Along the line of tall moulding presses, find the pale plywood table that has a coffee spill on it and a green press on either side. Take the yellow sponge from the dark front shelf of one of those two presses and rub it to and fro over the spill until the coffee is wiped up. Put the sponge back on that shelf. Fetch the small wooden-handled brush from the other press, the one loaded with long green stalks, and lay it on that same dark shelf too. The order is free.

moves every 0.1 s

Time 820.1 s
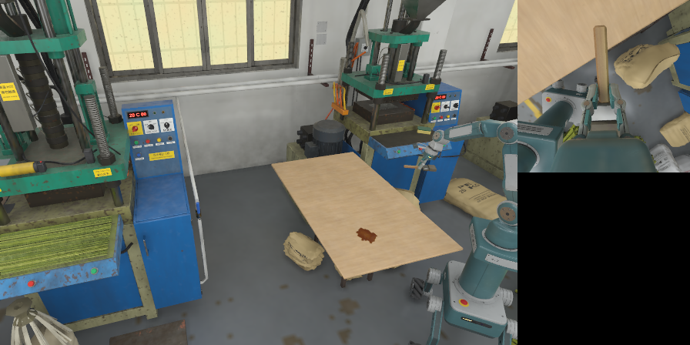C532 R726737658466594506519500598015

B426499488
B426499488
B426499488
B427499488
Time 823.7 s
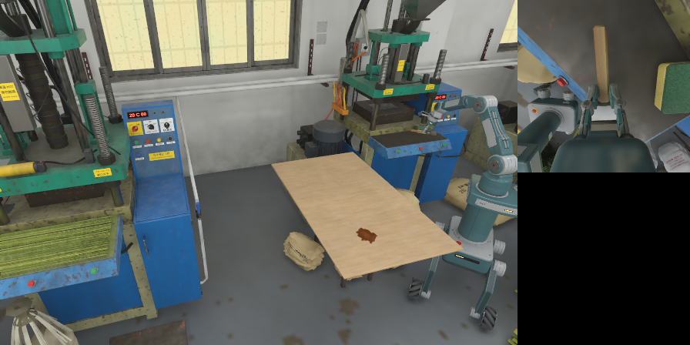C532 R796749801469594513540501592015

R496515518
R495515513501501500500
R495515509
R494513506
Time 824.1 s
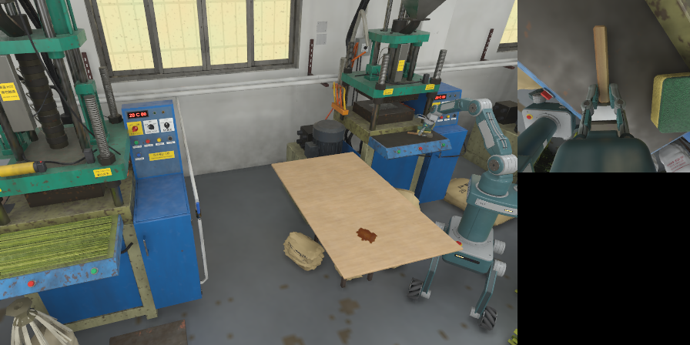C532 R794756807469594514541500591015

R494512504
R495510502
R497507501500500500523
R498503499
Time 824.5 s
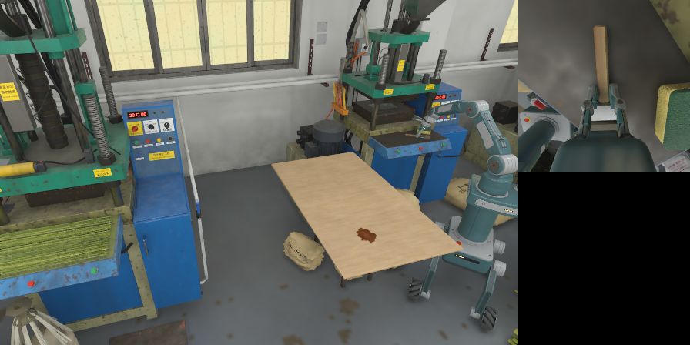C532 R792761808469594514541500591018

hold
hold
hold
hold
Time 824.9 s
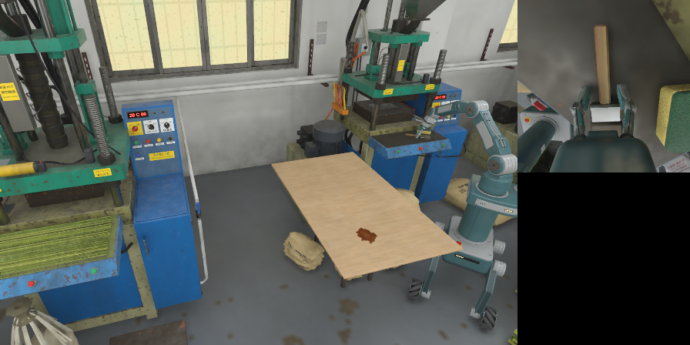C532 R791761808469594514541500591038

hold
hold
hold
hold
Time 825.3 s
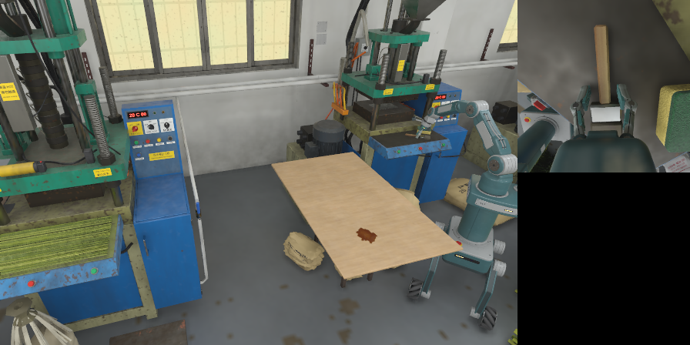C532 R791761808469594514541500591038

R501496499
R502495500
R502495500
R501497499
